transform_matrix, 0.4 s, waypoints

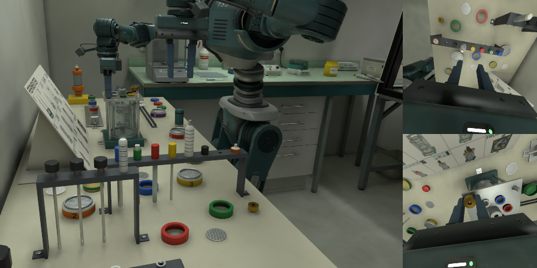R 490 -7 197, 0 0 -100, -4 -100 0, 25. L 359 417 332, 0 1 -100, 100 -5 0, 34. Base. Camera 568 1168 449, -32 -89 -32, -95 32 5
right matrix: 0.999 -0.044 0.002 0.490 -0.044 -0.999 -0.002 -0.007 0.002 0.002 -1.000 0.197; gripper: 0.025
left matrix: 0.051 0.999 -0.001 0.359 0.999 -0.051 0.010 0.417 0.010 -0.001 -1.000 0.332; gripper: 0.034
base: 0.000 0.000 0.000

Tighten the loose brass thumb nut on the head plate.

right matrix: 0.615 -0.788 0.000 0.490 -0.788 -0.615 0.007 -0.006 -0.005 -0.004 -1.000 0.197; gripper: 0.000
left matrix: 0.054 0.999 -0.001 0.359 0.999 -0.054 0.011 0.417 0.011 -0.002 -1.000 0.332
